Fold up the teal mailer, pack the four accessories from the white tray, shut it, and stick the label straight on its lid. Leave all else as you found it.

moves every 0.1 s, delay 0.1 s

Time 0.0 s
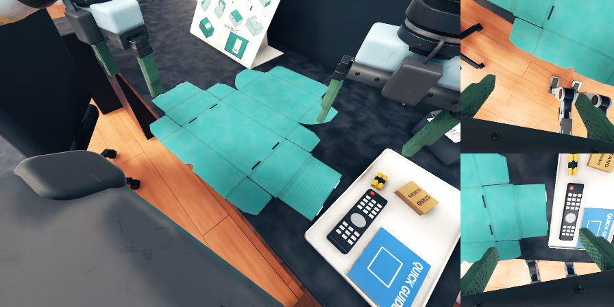C553 R548555300500600500583500444110e594534248 L454555333501600500583500445110e387535319 E534553

hold
E510495
E535481
E569464
E599448
E616439
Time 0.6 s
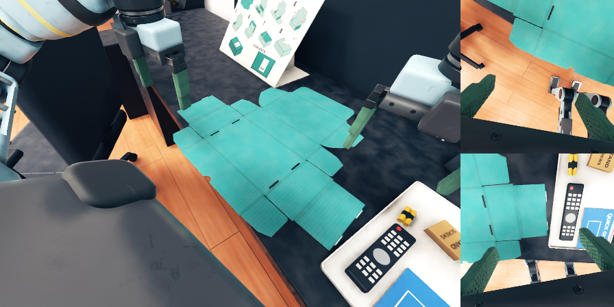C548 R560557289500600500572500430110e595535229 L473557339501600500572500431110e404537336 E544548

E614439
E594450
E560468
hold
hold
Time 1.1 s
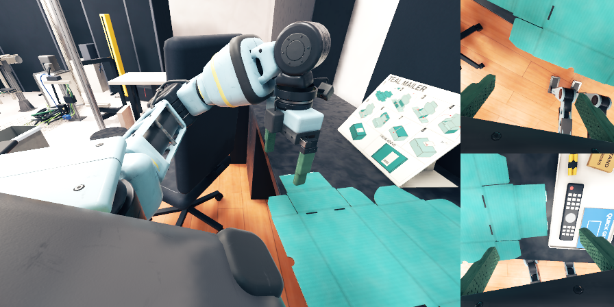C532 R581562250500600500528500404110e582541180 L529562336501600500529500404110e468542367 E573532

hold
hold
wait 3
R500497500 L500497500
R500492500e498491499 L500492500e499492500
R499486500e497484499 L499486500e498486499
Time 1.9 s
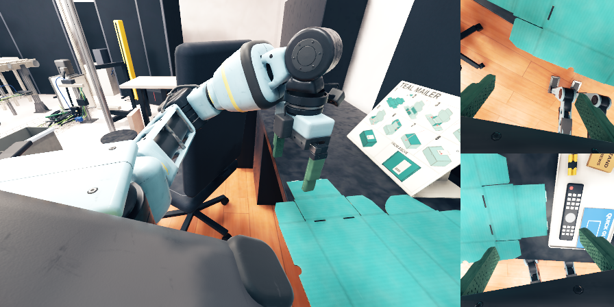C531 R582562248500600500526500403110e581541178 L532562335500600500527500404110e472543367 E575532

R499481500e496480498 L499482500e498480499
R500478500500500500500e496478500 L500478500e498478499
R501473500e496475500 L501473500500500499500e500476499
R500475500e496478501 L500475500e501479499
R499476500500500499500e496478501 L500477500e501479499
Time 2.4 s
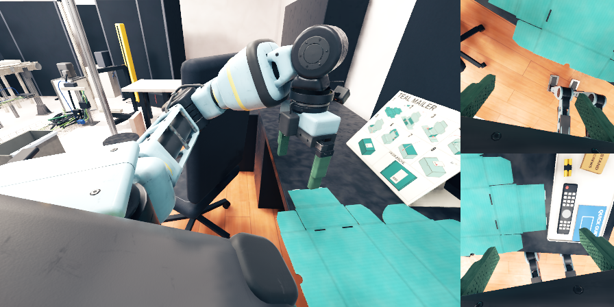C531 R584561249500600500526500404110e582541179 L534561336501600500527499404110e474543368 E575531

R500476500e496477500 L500477500e500477499
R501478500e497477500 L500477500e500477499
R501482500e497481500 L500481500e499481499
R500483500e497483500 L500483500e499483499
R500481500e497481500 L500481500e499480499
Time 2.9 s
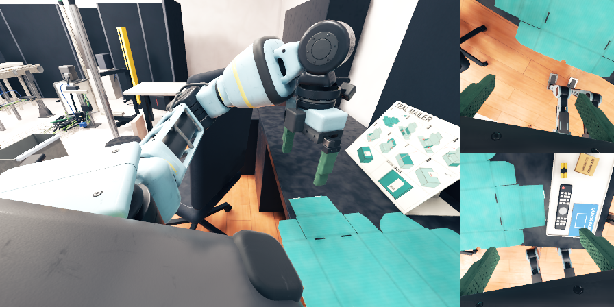C531 R587560250501600500526500404110e583540180 L537560336501600500527499404110e477543368 E575531

R500479500e497479500 L500479500e500478499
R500480500e496480500 L500480500e500481499
R500480500e496480500 L500480500e499481499
R500479500e496479500 L500479500e499478499
R500480500e496480500 L500480500e499480499
